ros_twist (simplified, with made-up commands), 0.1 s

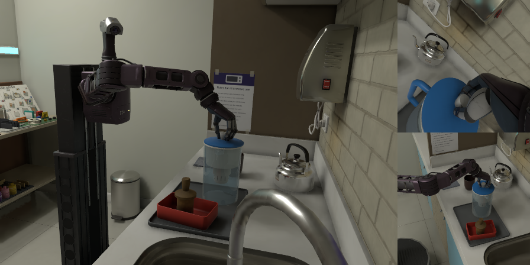R 619 -258 1111, 0 0 -100, 100 0 0, 19, tips 13 23 105, 18 55 105, 3 54 106, -10 47 102, -24 49 92. Camera 773 -1251 1360, -23 94 -23, 97 25 4

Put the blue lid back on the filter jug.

twist: {linear: {x: 0.000, y: 0.000, z: 0.000}, angular: {x: 0.00, y: 0.00, z: 0.00}}
gripper: {position: 0.025}
thumb: {thumb_x: 0.000, thumb_y: -0.025, thumb_z: 0.001}
index: {index_x: 0.001, index_y: 0.023, index_z: -0.001}
middle: {middle_x: -0.001, middle_y: 0.023, middle_z: 0.000}
ring: {ring_x: 0.000, ring_y: 0.026, ring_z: 0.000}
little: {little_x: 0.000, little_y: 0.026, little_z: 0.000}
